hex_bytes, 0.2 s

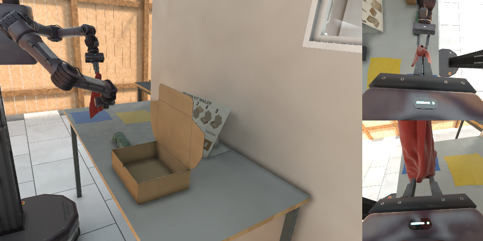R -463 490 1529, -42 50 76, 88 0 48, 36. L -509 301 1615, 27 83 -49, -88 0 -48, 2. Base. Camera 1461, 2 34 94, 100 -6 0

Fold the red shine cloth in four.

800800800800800800ACA800800800800800800FFF800800800
